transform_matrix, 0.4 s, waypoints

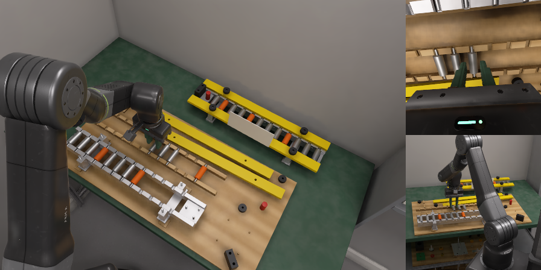R 497 -306 49, 0 0 -100, 74 67 0, 26. Base. Camera -32 -258 905, 51 -21 -84, -28 -96 6
matrix: -0.669 0.743 0.001 0.497 0.743 0.669 0.002 -0.306 0.001 0.002 -1.000 0.049; gripper: 0.026
base: 0.000 0.000 0.000

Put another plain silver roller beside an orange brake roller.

matrix: -0.670 0.743 0.003 0.497 0.743 0.670 0.000 -0.306 -0.002 0.002 -1.000 0.031
